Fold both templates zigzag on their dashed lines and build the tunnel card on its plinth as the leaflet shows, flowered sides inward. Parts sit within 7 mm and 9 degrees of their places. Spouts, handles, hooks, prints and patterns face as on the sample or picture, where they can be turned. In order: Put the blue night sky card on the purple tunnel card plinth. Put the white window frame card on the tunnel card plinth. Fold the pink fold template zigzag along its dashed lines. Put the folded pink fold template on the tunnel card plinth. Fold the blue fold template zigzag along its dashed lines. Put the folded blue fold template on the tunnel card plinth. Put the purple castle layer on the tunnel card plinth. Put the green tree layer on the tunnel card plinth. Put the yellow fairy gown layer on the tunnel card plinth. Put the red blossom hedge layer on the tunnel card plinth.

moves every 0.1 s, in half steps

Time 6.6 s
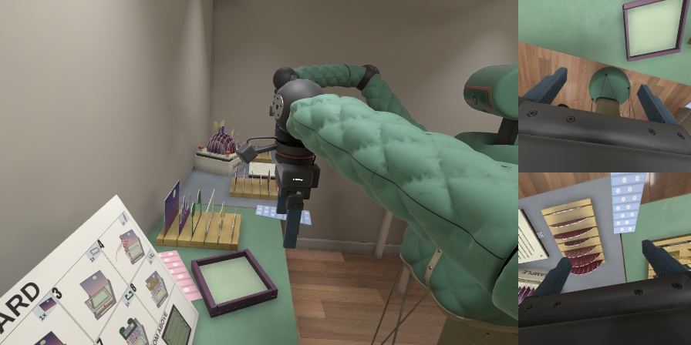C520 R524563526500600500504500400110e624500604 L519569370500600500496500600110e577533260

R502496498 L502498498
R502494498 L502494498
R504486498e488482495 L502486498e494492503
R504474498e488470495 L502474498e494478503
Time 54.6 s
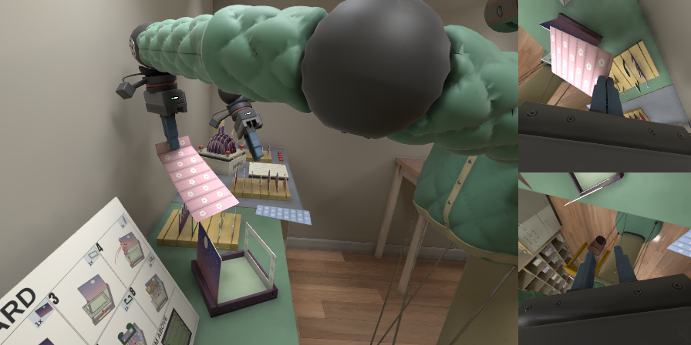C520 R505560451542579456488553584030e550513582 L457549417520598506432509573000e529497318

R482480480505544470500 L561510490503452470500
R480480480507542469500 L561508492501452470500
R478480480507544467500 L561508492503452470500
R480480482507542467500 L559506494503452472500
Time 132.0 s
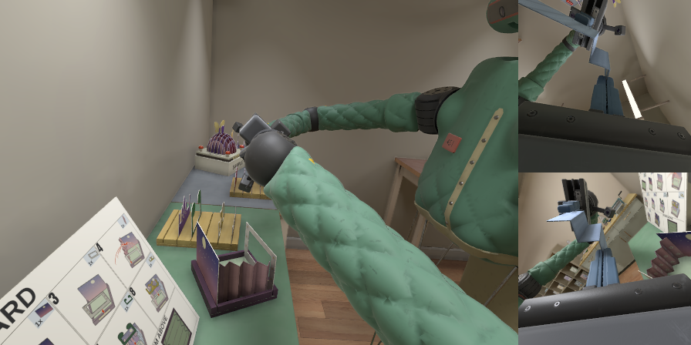C520 R506554429504500400422562497000e568550593 L507533417496500600421439497000e580559260

R502498500499500512500 L502492498501500490500
R502498500
hold
L504498500500500504520
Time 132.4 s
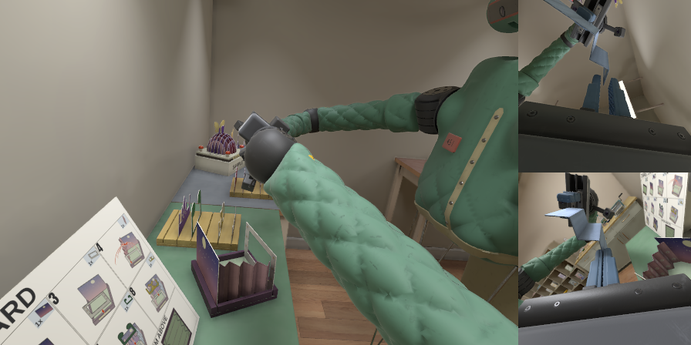C520 R506554429504499400418558497000e568551593 L507532416496500600418443497014e580559260

L502504500498500518500
L502512500499500534519
L500518500497500548500
L498520500498500558503
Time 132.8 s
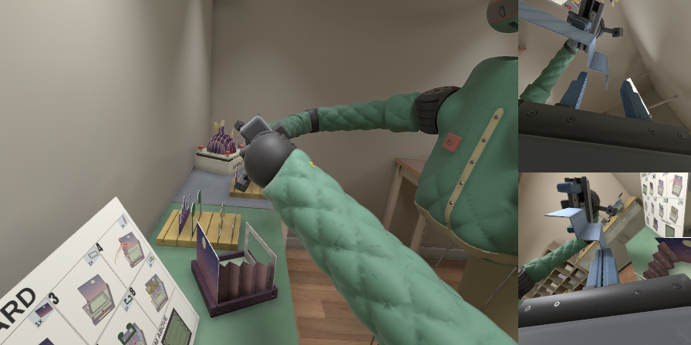C520 R506554429504499400418558497000e568551593 L507535416496500600432426498053e580564262

L498512500498500556500e500544520
L500506500498500542500e498532516
L500498500498500524500
hold
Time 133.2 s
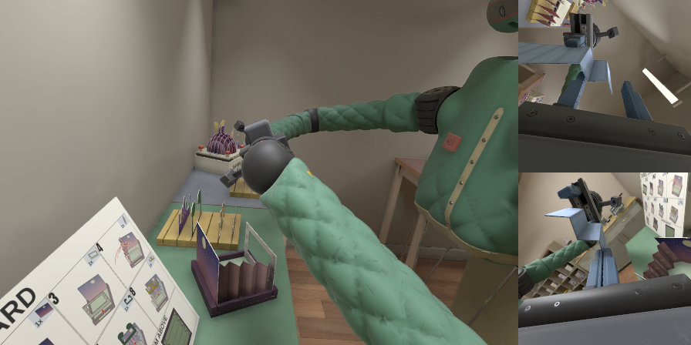C520 R506554429504499400418558497000e568551593 L506537416496501600458409499055e581570264

hold
hold
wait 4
L504498502502500504497
L504500502501500510500
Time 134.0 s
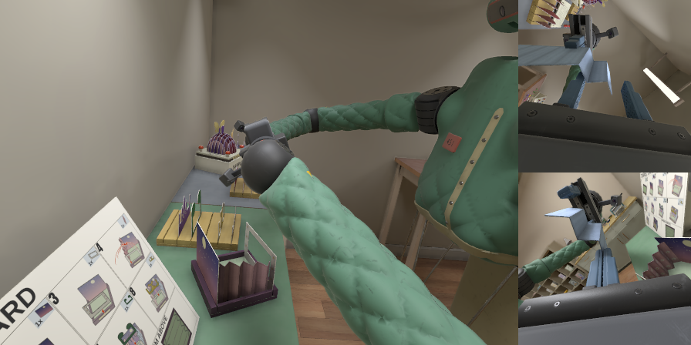C520 R506554429504499400418558497000e568551593 L506537417496500600460409499053e581571264

L504500500499500512500
L504500500499500512500
L508504501501500514500
L510510501501500514500
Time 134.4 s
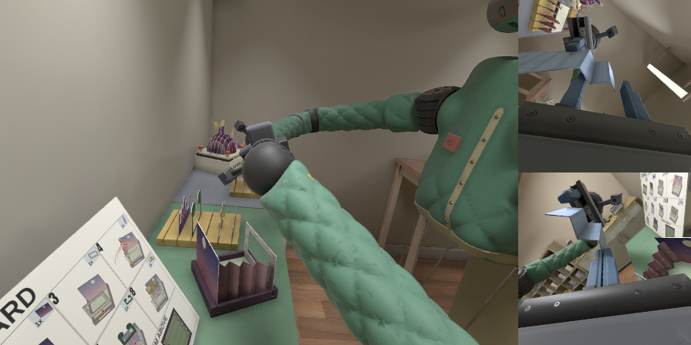C520 R506554429504499400418558497000e568551593 L507538417496500600468405499052e582573265

L508508499499500512500
L504502498499500512493
L500496498500500522500
L500496500499500528487e495516512
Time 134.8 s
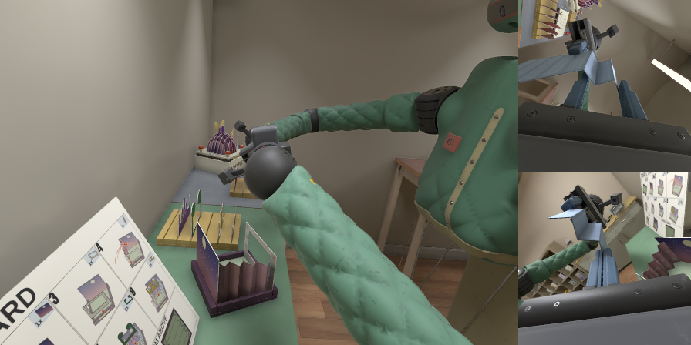C520 R507554429504499400418558497000e568551593 L507540417496500600480402499045e583576266

L502500500499498510500
L504504500500500484492
L504506500501500472495
L502506500501500470495
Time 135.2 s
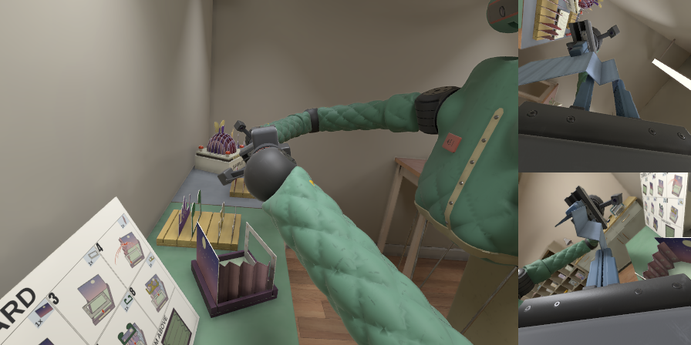C520 R506554429504499400418558497000e568551593 L507541417496500600475403499030e583575265

L500506498501500468500
L498508498502500464481
L498512500503500450500
L498512500504500440493
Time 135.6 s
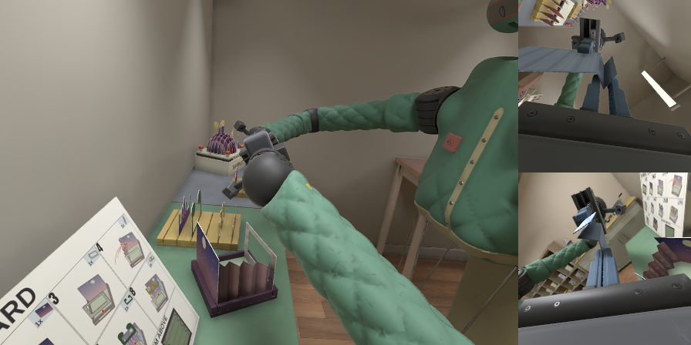C520 R506554429504500400418558497000e568551593 L506543417496500600448415498015e583572264

L500506500502500460485
L500500500500498484500
hold
hold
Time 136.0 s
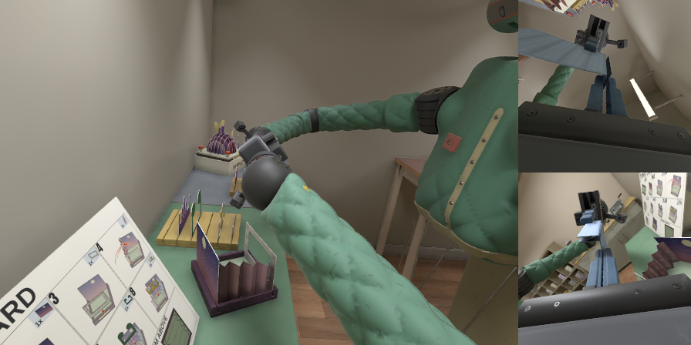C520 R506555429503500400419558497000e568551593 L506544417496500600433426497007e582570263

hold
hold
hold
R504496498500498502514
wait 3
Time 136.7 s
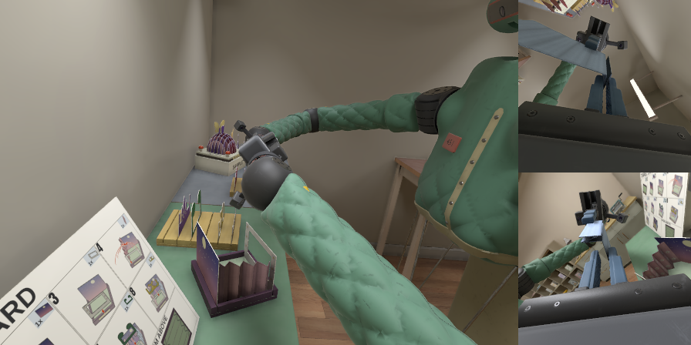C520 R507554429504500400418558496014e568551593 L506544417496500600433426497007e582570263

R502498500500500500500 L502498498
hold
R506502501 L498492500
R514512501 L492482499e483494508
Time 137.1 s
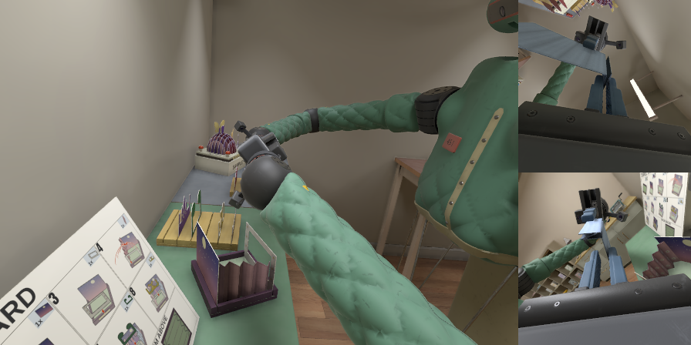C520 R507555429504500400418558497014e568551593 L505544417496500600433426497007e582570263

R518520502 L488474499e481490508
R520522502 L486472499e481492510
R518516500500500500486 L488478499e483498512
Le489504509
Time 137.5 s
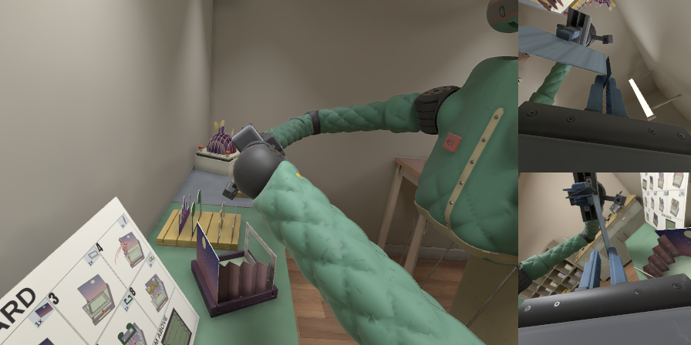C520 R510559429504500400418558497013e570553594 L502539417496500600433426497007e580567264

R504500500 L500494498
R502498500
R502498500500500502500 L502496498500500498500
R502498500500500504500 L500496498501500492500
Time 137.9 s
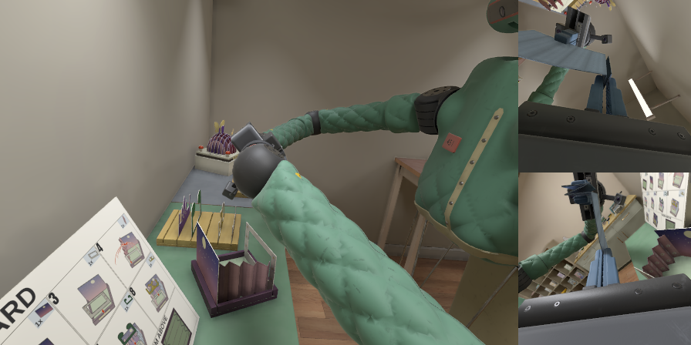C520 R510560429504500400418557497000e570554594 L502539416496500600432427497007e579567264

R502498500499500508500 L496496500502500480500
R502498500499500514500 L494496499501500466500
R504498500498500520500 L494496499502500456500
R504496500500500522500 L494496499503500452500
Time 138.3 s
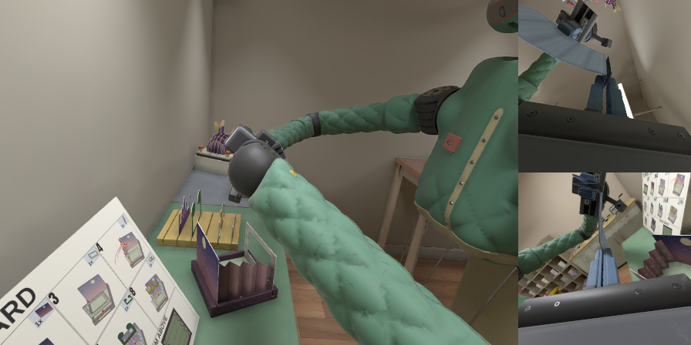C520 R510560429504500400412548497000e571555593 L501539417496500600415447497007e578563263

R502496500499500528500 L496496498503500450500e488476499
R502496500498498536500 L502498498503500452500
R502496500496500538500 L508498499502500458500
R502496500497500532500 L514498501501500466500
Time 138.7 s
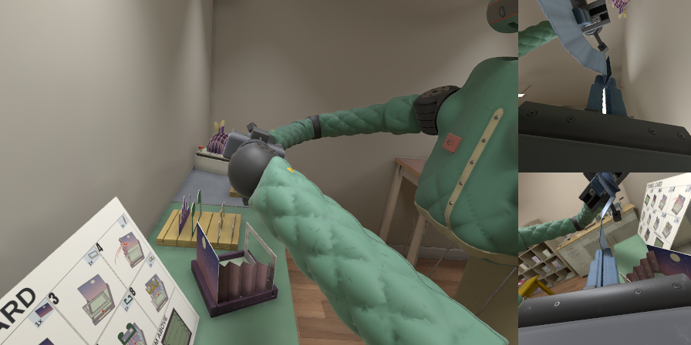C520 R510560429504500400403525496000e572558593 L501539416495500600403477496007e578558261

R502496500496500518500 L518498502
R502496500498500500500 L522496500500502500500
R502496498499500486500 L522496500501502514500
R500496500500500478500 L524500500500500522500
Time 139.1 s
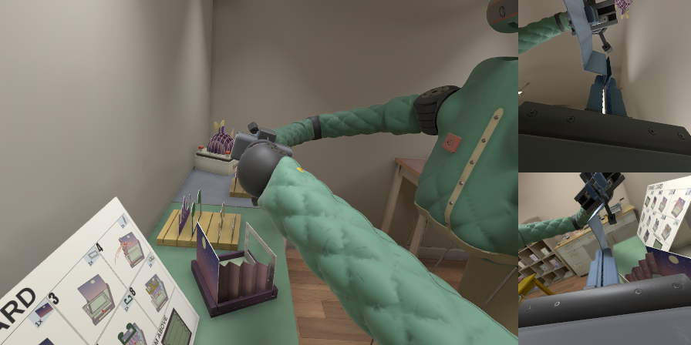C520 R510560429504500400404526496000e572559593 L504539416495500600403476496007e579557260

R500496500500500476500e490494495 L522502500500500524500
R502496500499500474500 L522504500500502524500
R502496500499502474500 L520510502497502526500
R502496500501502474500 L518512502499502526500
